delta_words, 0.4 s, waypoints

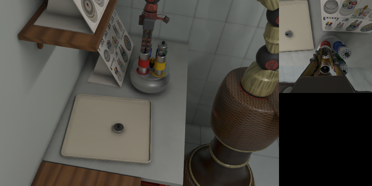R 114 887 1261, 0 100 0, 7 0 100, 24. Camera 1168, 6 69 72, 100 -9 0

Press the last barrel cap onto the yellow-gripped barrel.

R left 8 up 27 near 24 tipaway 0
